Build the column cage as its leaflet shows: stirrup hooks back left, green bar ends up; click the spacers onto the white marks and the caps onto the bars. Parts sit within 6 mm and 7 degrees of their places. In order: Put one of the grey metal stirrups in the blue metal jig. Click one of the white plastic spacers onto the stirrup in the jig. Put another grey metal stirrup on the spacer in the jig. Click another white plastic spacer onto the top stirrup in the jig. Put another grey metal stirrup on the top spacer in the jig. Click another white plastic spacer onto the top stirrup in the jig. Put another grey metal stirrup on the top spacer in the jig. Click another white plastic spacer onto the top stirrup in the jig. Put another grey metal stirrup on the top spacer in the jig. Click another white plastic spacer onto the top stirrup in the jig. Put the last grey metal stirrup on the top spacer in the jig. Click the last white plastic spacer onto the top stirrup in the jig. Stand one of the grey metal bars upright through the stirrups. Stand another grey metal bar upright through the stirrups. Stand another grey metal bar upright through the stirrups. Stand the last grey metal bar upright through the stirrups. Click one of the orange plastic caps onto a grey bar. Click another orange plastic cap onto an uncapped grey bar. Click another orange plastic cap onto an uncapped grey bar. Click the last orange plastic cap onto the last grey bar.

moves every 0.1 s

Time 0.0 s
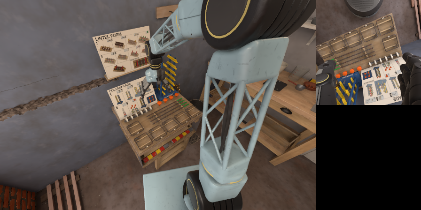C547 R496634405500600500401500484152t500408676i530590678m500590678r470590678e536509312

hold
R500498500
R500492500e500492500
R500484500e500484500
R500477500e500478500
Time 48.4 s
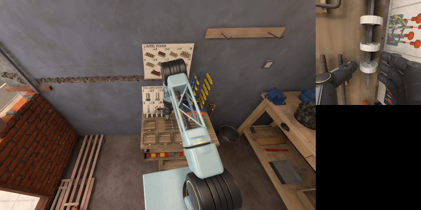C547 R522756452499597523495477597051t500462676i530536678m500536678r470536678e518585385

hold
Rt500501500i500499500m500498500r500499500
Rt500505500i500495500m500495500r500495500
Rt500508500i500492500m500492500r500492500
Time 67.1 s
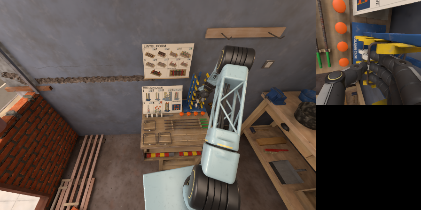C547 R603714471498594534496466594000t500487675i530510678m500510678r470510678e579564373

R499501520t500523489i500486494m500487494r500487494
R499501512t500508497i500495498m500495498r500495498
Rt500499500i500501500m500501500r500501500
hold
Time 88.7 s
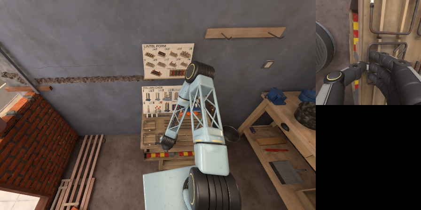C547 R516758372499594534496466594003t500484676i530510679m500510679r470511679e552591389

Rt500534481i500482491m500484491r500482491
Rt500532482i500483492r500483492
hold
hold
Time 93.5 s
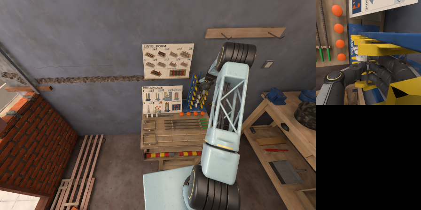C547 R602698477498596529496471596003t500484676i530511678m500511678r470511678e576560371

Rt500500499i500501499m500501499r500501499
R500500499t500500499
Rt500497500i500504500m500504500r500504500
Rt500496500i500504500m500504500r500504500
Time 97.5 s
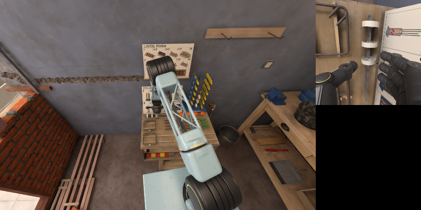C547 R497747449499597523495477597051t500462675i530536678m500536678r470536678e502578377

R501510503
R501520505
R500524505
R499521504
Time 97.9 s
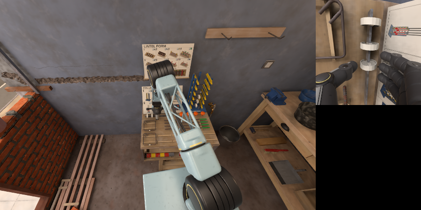C547 R497753450499597523495477597051t500462675i530536678m500536678r470536678e503584379

R500511502
hold
hold
R500500500t500501500i500498500m500499500r500499500
Rt500505500i500495500m500495500r500496500
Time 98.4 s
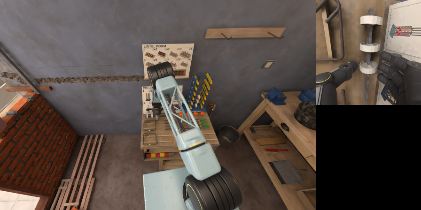C547 R497756451499597523495477597051t500462675i530536678m500536678r470536678e503587381

Rt500508500i500492500m500492500r500492500
Rt500510500i500495500m500490500r500490500
Rt500504500i500495500m500496500r500496500
Rt500498500i500495500m500501500r500496500
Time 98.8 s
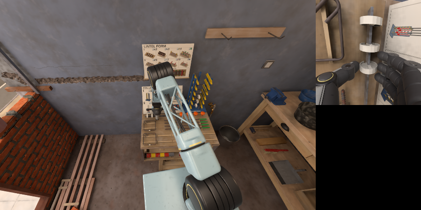C547 R497756451499597523495477597040t500468676i530529678m500531678r470527678e503587380

Rt500502499i500499500m500498499r500501500
Rt500506499i500499500m500496499r500499500
Rt500510498i500499499m500494499r500498499
Ri500498499
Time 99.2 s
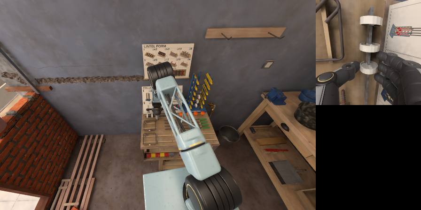C547 R497756451499597523495477597039t500469676i530526677m500532678r470526677e503587380

Ri500497499m500492498r500497499
Rr500498500
Rm500491498
Rt500508498
hold
R500493501
R500483501
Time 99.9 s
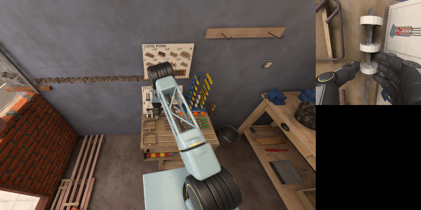C547 R497756451499597523495477597039t500469676i530524677m500531678r470523677e503587380

R501471500e498477490
R503463500e499470487
R511461498
R524462497
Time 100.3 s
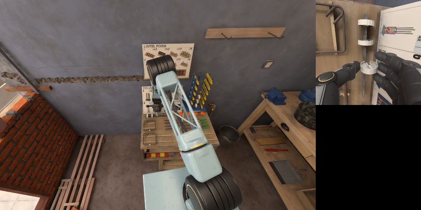C547 R499742451499597523495477597039t500470676i530524677m500532678r470523677e504575376

R537465496
R544466496499500501500
R546466495
R547465495499500501500
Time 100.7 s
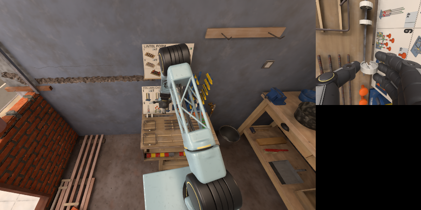C547 R515728449498597523495477597039t500470676i530524677m500532678r470523677e518561373

R546465495499500501500
R546466495
R548466495
R548466495
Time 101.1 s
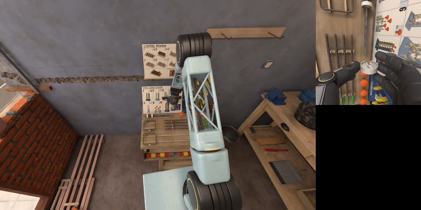C547 R535713447497597523496477597039t500470676i530524677m500532678r470523677e534549368

R547465494500500501500
R547466495
R548467496501500500500
R549470496502500499500
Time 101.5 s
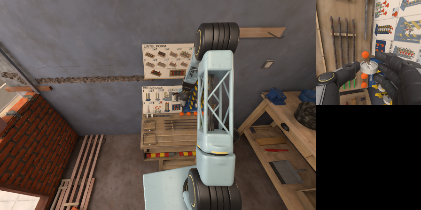C547 R554699445497597523496476597039t500470676i530524677m500532678r470523677e548540360

R551474498
R554479500502500499500
R557486503e531496491
R557492503502500500500e532502495
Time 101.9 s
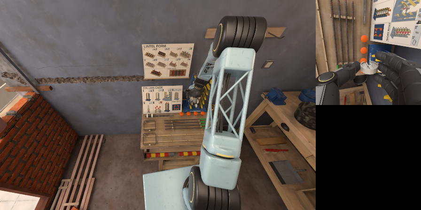C547 R576690445498596526495474596039t500470676i530524677m500532678r470523677e561535354

R556497506502500500500e533506498
R556499508502500499500e533509500
R549500516
R536499527501501499500
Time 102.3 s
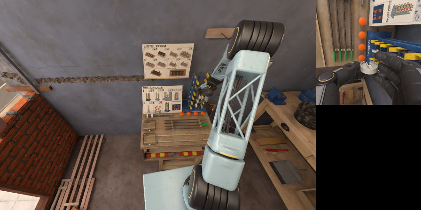C547 R599689449498596528495472596039t500470676i530524677m500532678r470523677e574539354

R519500540
R505500551
R499501551
R497500544
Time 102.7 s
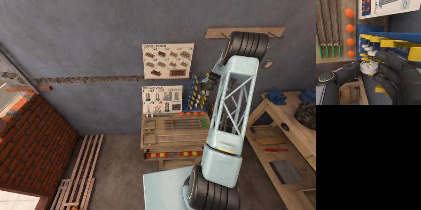C547 R604689467499596528495472596039t500470676i530524677m500532678r470523677e574549364

R498500529
R499499513
hold
R498499500
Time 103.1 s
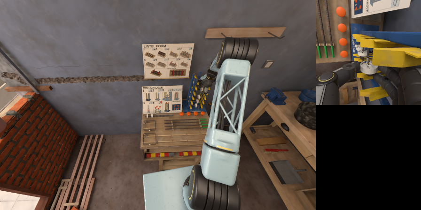C547 R603689475499596528495472596039t500470676i530524677m500532678r470523677e573554368

hold
R499505502
R500515504501499500500
R499521504
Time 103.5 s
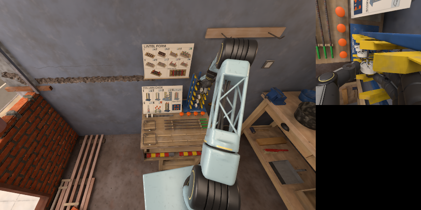C547 R603692476499596529495471596039t500470676i530524677m500532678r470523677e574556369

R500521502
R500514500t500504499m500495499
R501506500t500501500m500499500
Rt500499500i500501500m500501500r500501500
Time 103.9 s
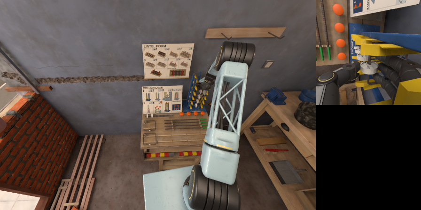C547 R603698477499596529495471595039t500470676i530524677m500533678r470523677e575559371

R500501500
Rt500498500i500502500m500501500r500502500
Rt500498500i500502500r500502500
Rt500494500i500506500m500504500r500506500
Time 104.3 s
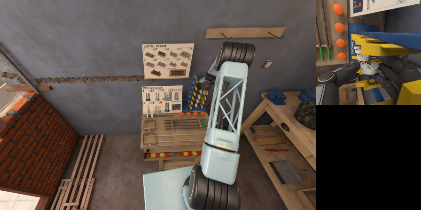C547 R603698477499596529495471595043t500468676i530526677m500534679r470525677e575559371

Rt500495500i500508501r500508501
Rm500502500r500508501
Rm500499499
Ri500502500m500498499
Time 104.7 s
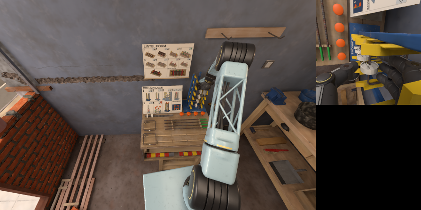C547 R603698477499596529495471595050t500464676i530533678m500537679r470533678e575559371

Rm500498499
Ri500501500
Rm500499500
hold
R500496499
R500490498
R500485497501500500500t500503500i500497500m500497500r500497500
